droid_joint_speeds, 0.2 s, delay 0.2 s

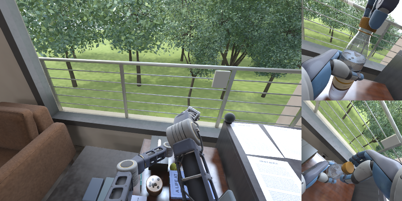R joints -20 68 -39 60 58 30 -26, 933 -98 256, 0 1 -100, 100 -6 0, 47, tips 12 9 104, 17 69 105, 3 69 105, -10 69 102. L joints 16 117 91 55 -13 -13 -19, 940 -114 140, 36 -87 -34, -92 -39 0, 46, tips 13 -11 107, 18 -72 107, 4 -67 106, -10 -70 103. Torso joints 467. Camera 151 15 922, 85 15 -51, 17 -99 0

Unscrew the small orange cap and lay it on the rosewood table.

[-0.12, 0.53, -0.93, -0.69, -0.41, 0.95, 2.27, 0.42, 0.000, 0.000, 0.000, 0.000, 0.000, 0.000, 0.000, 0.000, 0.000, 0.000, 0.000, 0.000, 0.00, 0.00, 0.00, 0.00, 0.00, 0.00, 0.00, 0.62, 0.000, 0.000, 0.000, 0.000, 0.000, 0.000, 0.000, 0.000, 0.000, 0.000, 0.000, 0.000, 0.001]
